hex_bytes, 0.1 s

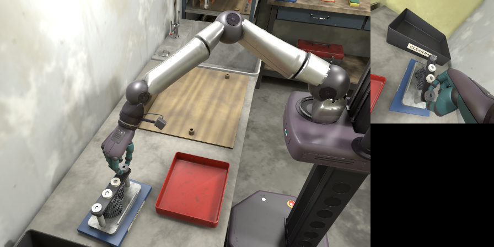R -180 707 561, 0 100 0, -59 0 -81, 12, tips 10 27 125, 19 63 125, 7 45 70, -10 41 62, -22 41 56. Base. Camera 1697, 1 68 73, 100 -1 0

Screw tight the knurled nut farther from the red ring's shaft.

800800800800800800FFF7D17528327E78A4831800800800800800800800800800800800800
